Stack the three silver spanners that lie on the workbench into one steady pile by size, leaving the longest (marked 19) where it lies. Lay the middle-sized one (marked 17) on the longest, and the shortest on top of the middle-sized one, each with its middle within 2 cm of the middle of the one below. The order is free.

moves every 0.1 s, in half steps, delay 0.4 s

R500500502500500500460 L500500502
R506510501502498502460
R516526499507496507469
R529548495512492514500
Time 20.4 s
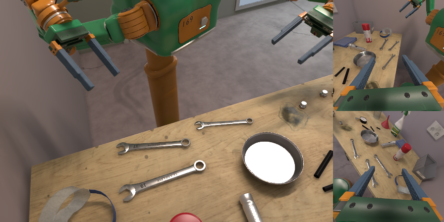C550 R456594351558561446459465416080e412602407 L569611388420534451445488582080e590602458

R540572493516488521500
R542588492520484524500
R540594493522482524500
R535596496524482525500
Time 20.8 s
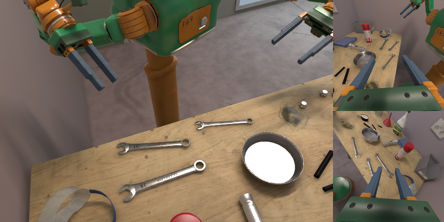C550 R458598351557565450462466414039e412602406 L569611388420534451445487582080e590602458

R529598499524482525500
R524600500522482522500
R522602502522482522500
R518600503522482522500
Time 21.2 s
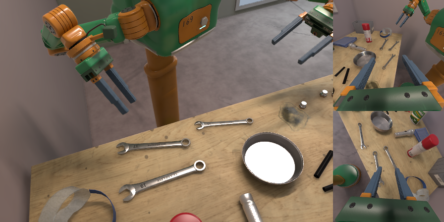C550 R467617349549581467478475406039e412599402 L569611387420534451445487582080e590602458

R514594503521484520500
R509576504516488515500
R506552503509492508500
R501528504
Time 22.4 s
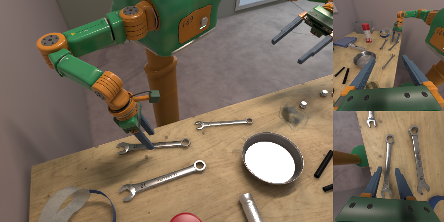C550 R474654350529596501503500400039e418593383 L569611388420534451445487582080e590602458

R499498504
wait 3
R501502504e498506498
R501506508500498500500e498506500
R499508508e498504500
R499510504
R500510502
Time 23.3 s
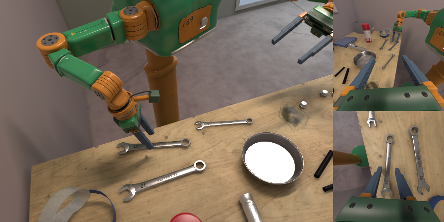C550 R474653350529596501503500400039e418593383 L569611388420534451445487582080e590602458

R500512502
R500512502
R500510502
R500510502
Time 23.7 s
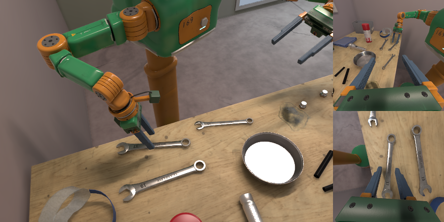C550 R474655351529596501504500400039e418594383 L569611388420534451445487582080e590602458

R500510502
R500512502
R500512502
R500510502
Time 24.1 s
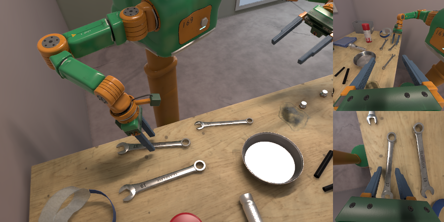C550 R474658351529596501504500400039e418593383 L569611388420534451445487582080e590602458

R500510502
R500510502
R500510502
R500500502
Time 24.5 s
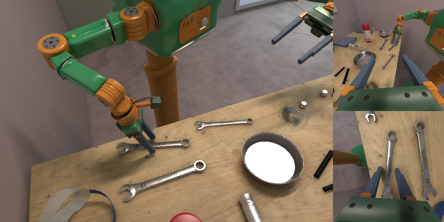C550 R474660351529596501504500400039e418593382 L569611388420534451445487582080e590602458

hold
hold
hold
hold
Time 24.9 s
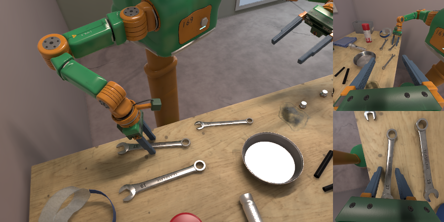C550 R474662351529596501504500400038e418593382 L569611388420534451445488582080e590602458

hold
R500500502500500500461
hold
hold
hold
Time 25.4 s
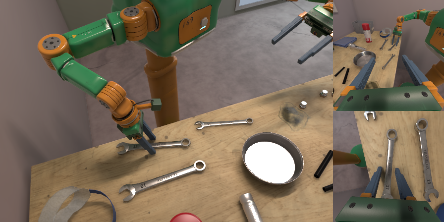C550 R474662351529596501504500400039e418593382 L569611388420534451445487582080e590602458

hold
R500490500
R501478496
R506464481500496500500
R514456460500492500500
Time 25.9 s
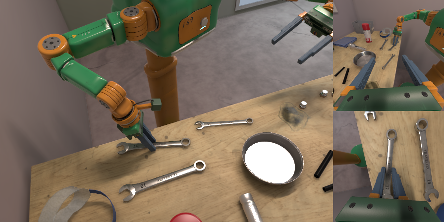C550 R474662351529596501504500400018e418593382 L569611388420534451445487582080e590602458

R523462441500486498500
R528478428498478498500
R528496426498474498500
R527510432499474496500
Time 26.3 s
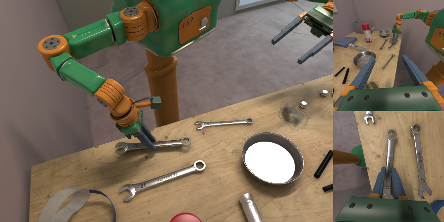C550 R475656347529596502506501400018e419593381 L569611388420534451445487582080e590602458

R520516449497478495500
R512518470496482497500
R505514487
hold
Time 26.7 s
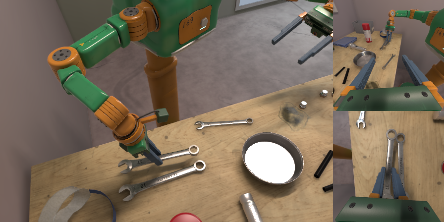C550 R480653332529595508522502402018e429594369 L569611387420534451445487582080e590602458

hold
hold
hold
R500502500
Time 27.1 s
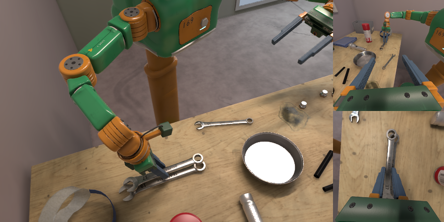C550 R482657326530595510532500405018e437595363 L569611387420534451445487582080e590602459

R501502496500498500500
R501502492
R503504492
R503506496
R500506500
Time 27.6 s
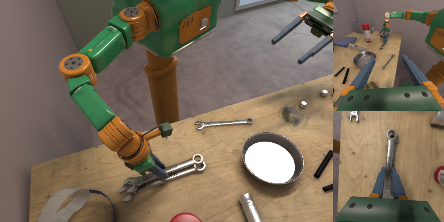C550 R482657325530595510532500405018e437595363 L569611387420534451445487582080e590602458

R500506502
R499506504
R499506504
R499508504
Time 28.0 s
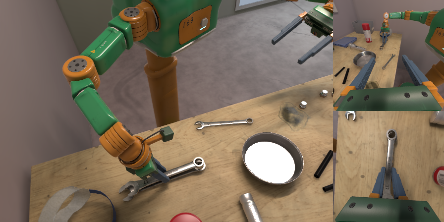C550 R483658323529595511532500405018e439596361 L569611387420534451445487582080e590602459

R500498502
hold
hold
hold
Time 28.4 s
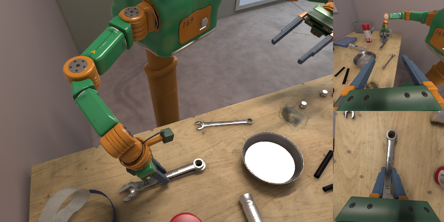C550 R483659323529595510533500405018e439596361 L569611388420534451445487582080e590602459

hold
hold
R499500504500500500517
hold
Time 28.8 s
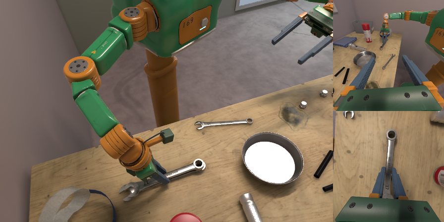C550 R483659323529595510532500405018e439596361 L569611387419534451445487582080e590602458

hold
hold
hold
hold
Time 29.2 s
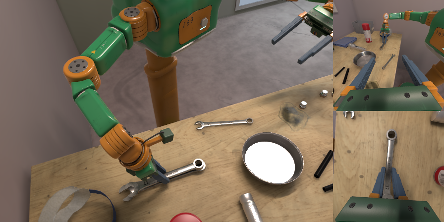C550 R483659323530595510532500405022e439596361 L569611388420534451445487582080e590602459

R504480509
R511462518
R532454538498502502500
R553456556500504502500
R569466568500508500500
R574476573500512500500
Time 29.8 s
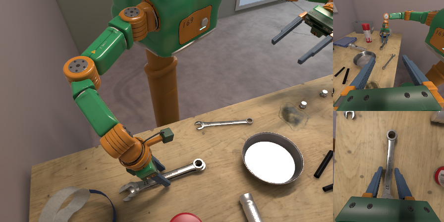C550 R483658324529595511532500405035e439596361 L569611387420534451445487582080e590602458

R578486575500516500500
R578492573502516500500
R580500574502516498500
R582504574502516498500
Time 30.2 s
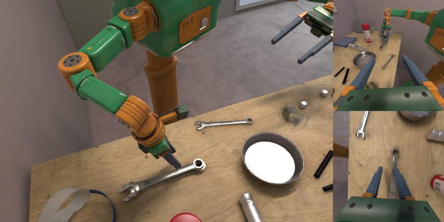C550 R493650334529595509529500404035e437594362 L569611388419534451445487583080e590602458

R580512576500516498500e564498475
R578520571500516498500e573500479
R573530566502514498500e574506483
R562538558503512496500
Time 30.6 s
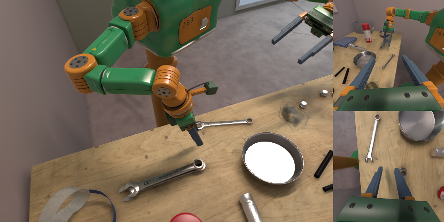C550 R509648349529596505518499402035e443593359 L569611388419534451445487583080e590602458

R541540540501510496500
R519534520500506498500
R505520507
hold
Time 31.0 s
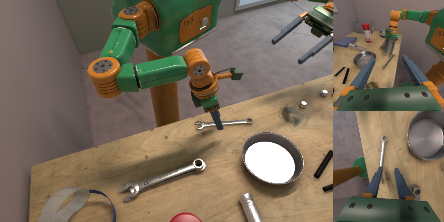C550 R525652363528596501507499400035e458593355 L569611388420534451445487582080e590602459

hold
hold
hold
hold
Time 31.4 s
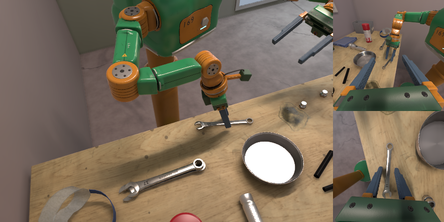C550 R531658368529596500502500400035e465596354 L569611388420534451445487582080e590602459

R498502502
hold
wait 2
R496502501
R494506501
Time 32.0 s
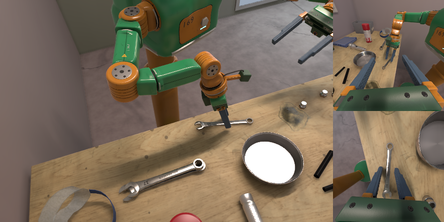C550 R531659368529596501503500400035e464597354 L569611388419534451445487582080e590602459

R494508501500498500500
R491510502500496500500
R493510503
R496510501
R498508500
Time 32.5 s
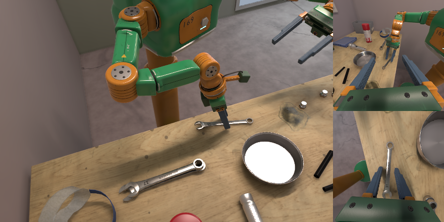C550 R531660368530596501503500400035e464597354 L569611388419534451445487582080e590602459

R498508500
R498500502
hold
hold
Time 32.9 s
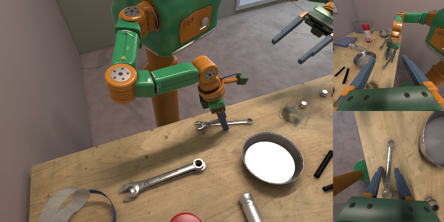C550 R530662368529596501504500400035e463598355 L569611388419534451445487582080e590602459

hold
hold
hold
R498500500500500500465
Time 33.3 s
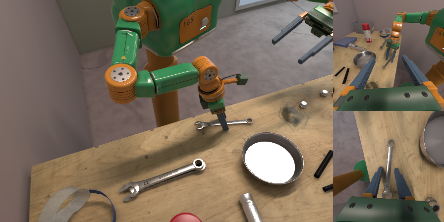C550 R530662368529596501504500400035e463598355 L569611388419534451445487582080e590602458

hold
hold
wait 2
R496490501
R492476497
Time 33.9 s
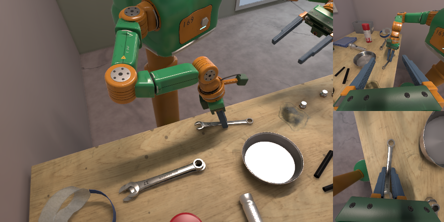C550 R530662368529596501504500400013e463598355 L569611388419534451445487582080e590602459

R479460484500498500500
R459452466500496500500
R444452451500492498500
R432462439500490500500
R427474434500486500500
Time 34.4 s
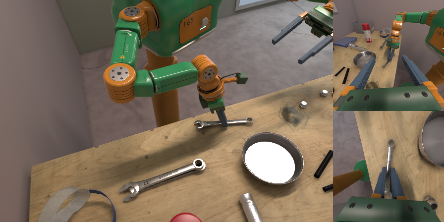C550 R529660368530596501504500400013e462597355 L569611388419534451445487582080e590602459

R425482431500486500500
R426488429500486500500
R424494429500486500500
R425502431498484500500
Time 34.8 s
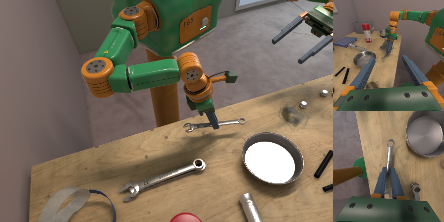C550 R519650358531595503509500400013e450594357 L569611388419534451445487583080e590602459

R425508431498484500500
R429516434498486500500
R436524439498488498500
R450528452498490500500
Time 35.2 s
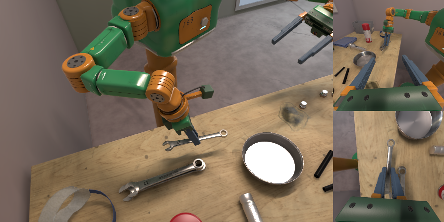C550 R504647343532595507519501402013e439593361 L569611388419534451445487582080e590602459

R467526470498494502500
R483518485498496502500
R492508497
hold
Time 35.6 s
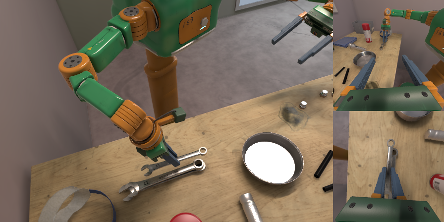C550 R490651329533594511529500404013e437594362 L569611387420534451445487582080e590602459

hold
hold
hold
hold
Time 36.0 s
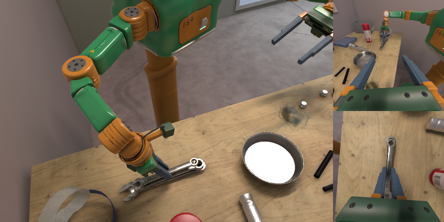C550 R485655324532594511533500406013e439595361 L569611387420534451445487582080e590602459

R501498504
hold
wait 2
R499500504
R498502502
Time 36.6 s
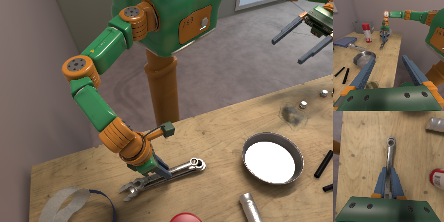C550 R485655324532594511533500406013e439595361 L569611387420534451445487582080e590602459

R498504502
R498504502
R497506504500502500500
R497506504
R500508502
R500508502
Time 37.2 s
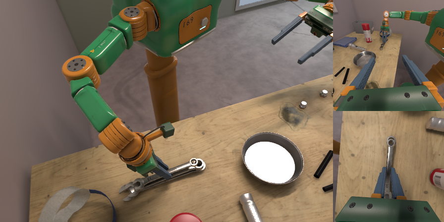C550 R485655324532594511533500406013e439595361 L569611387420534451445487582080e590602459

R499508504
R500498502
hold
hold
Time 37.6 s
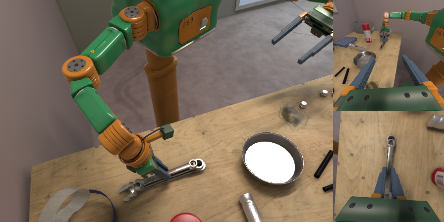C550 R484657324532594511532500405013e439596362 L569611387420534451445487582080e590602459

R499500504
hold
hold
R499500504500500500537
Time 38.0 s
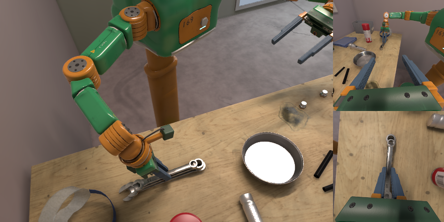C550 R484657324532594511532500405013e439596361 L569611388420534451445487582080e590602458

hold
hold
hold
R500496502
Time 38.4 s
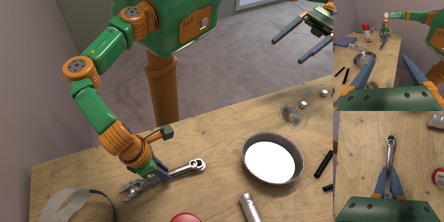C550 R484657324532594511532500405013e439596362 L569611388420534451445487582080e590602459

R497482504
R495464505
R492440511
R492420519
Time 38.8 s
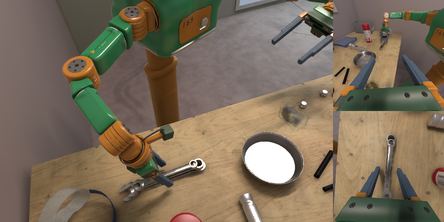C550 R484657324532594511532500405050e439596362 L569611387420534451445487582080e590602459

R491416537
R492422553
R492434566500498502500
R491448570
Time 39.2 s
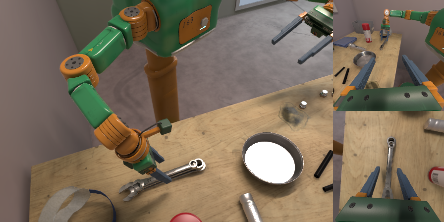C550 R483650324532594511532500405050e437594362 L569611387419534451445487582080e590602459

R493466558
R494480542
R496490524
hold
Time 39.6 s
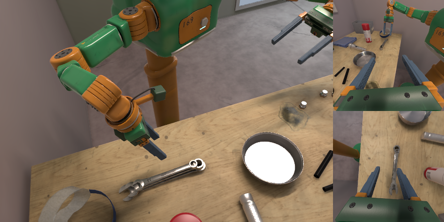C550 R482634334532594510532499405050e432591366 L569611388419534451445487583080e590602458

hold
hold
hold
hold
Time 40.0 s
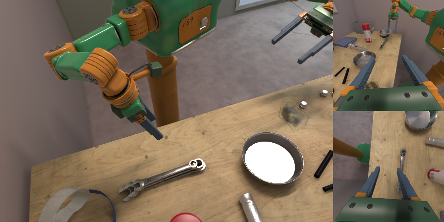C550 R481628342532594510532499405050e428591370 L569611388419534451445487583080e590602458

hold
hold
hold
hold
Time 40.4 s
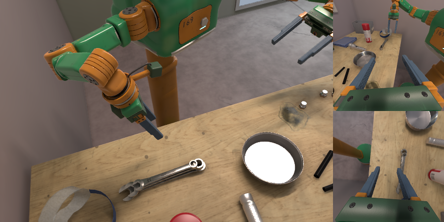C550 R481628342532594511533500405050e428591369 L569611387420534451445487582080e590602458

hold
hold
hold
hold
